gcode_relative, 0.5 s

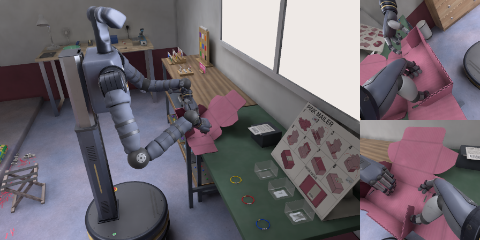R 465 -110 832, -17 60 -78, 98 16 -9, 71, tips 13 4 124, 24 90 126, 6 89 125, -10 40 66, -21 39 60. L 457 60 797, 1 0 -100, -4 100 0, 52, tips 16 -13 125, 21 -81 126, 4 -79 125, -12 -80 122, -28 -82 109. Base. Camera 132 -1385 1601, 16 87 -47, 98 -21 -6

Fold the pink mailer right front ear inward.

T1 G91 G1 X-16.7 Y32.6 Z-12.4 A0.0 B4.5 C3.4 S69.1
T2 G91 G1 X-0.4 Y0.4 Z0.3 A0.0 B0.0 C0.0 S37.7
T2 M100 (thumb) 0.5 -0.5 -1.2
T2 M100 (index) -0.2 4.2 -0.3
T2 M100 (middle) -0.4 2.8 -1.6
